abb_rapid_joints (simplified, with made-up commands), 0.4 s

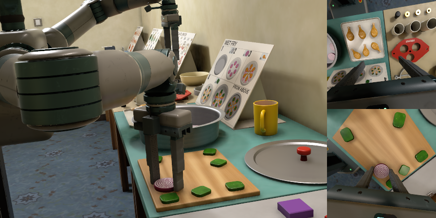R joints 107 76 -108 140 -89 86 25, 384 -362 26, 0 0 -100, 62 -79 0, 57. L joints 125 56 -111 94 -70 98 -144, 584 409 218, 0 0 -100, 0 100 0, 128. Torso joints 564. Base. Camera 244 -1159 391, 17 96 -24, 98 -20 -7
T_ROB_R: MoveAbsJ [106.9,76.0,-107.8,140.1,-88.6,86.0,25.3], v10, fine, tool0;
T_ROB_R: g_MoveTo 56.8;
T_ROB_L: MoveAbsJ [125.3,56.1,-110.8,94.0,-70.4,97.7,-144.3], v10, fine, tool0;
T_ROB_L: g_MoveTo 128.0;
Set_torso [563.5];
Set_base [0.0,0.0,0.0];

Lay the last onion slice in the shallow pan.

T_ROB_R: MoveAbsJ [110.1,75.8,-108.9,140.0,-86.5,86.7,25.2], v40, fine, tool0;
T_ROB_R: g_MoveTo 52.5;
T_ROB_L: MoveAbsJ [125.3,56.1,-110.8,93.9,-70.3,97.8,-144.3], v10, fine, tool0;
